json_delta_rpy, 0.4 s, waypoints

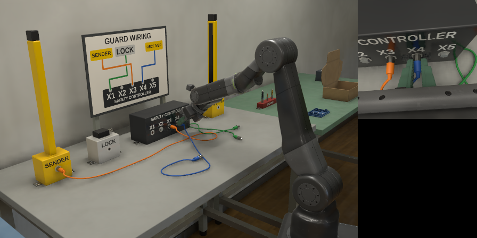R 646 -273 54, 70 -22 -68, -30 -95 0, 12. Base. Camera 4 1111 569, 41 -86 -31, -91 -42 -3

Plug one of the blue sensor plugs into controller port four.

{"arm": {"position": {"x": 0.5, "y": -0.4, "z": -0.7}, "rotation": {"roll": 0.1, "pitch": 0.5, "yaw": 0.0}, "grip": 0.27}, "base": {"forward": -0.2, "left": 0.1, "turn_left": 0.0}}
